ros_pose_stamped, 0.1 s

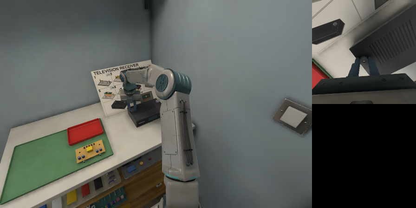R 660 -94 929, 1 0 -100, -46 -89 0, 23. Base. Camera -1 108 1484, 69 -39 -61, -49 -87 0
pose: {position: {x: 0.6601, y: -0.0943, z: 0.9287}, orientation: {x: -0.972, y: 0.234, z: -0.004, w: 0.000}}
gripper: {position: 0.0235}
base: {forward: 0.0000, left: 0.0000, turn_left: 0.000}

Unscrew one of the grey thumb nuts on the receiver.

pose: {position: {x: 0.6601, y: -0.0943, z: 0.9285}, orientation: {x: -0.942, y: 0.335, z: -0.004, w: 0.000}}
gripper: {position: 0.0385}
